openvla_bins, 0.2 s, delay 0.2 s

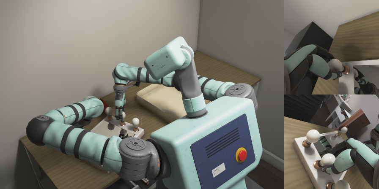R -97 98 1403, 4 81 59, -22 58 -78, 30, tips 12 16 105, 18 60 106, 3 59 106. L -289 190 1287, 4 81 59, 100 -8 5, 30, tips 13 -16 105, 18 -59 106, 3 -58 106. Base. Camera 995, -4 -81 -59

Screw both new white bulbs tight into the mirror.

128 128 128 132 196 179 45 128 129 127 128 127 127 128 126 127 128 128 128 130 196 177 45 128 126 128 128 131 128 128 131 128 128 128 128
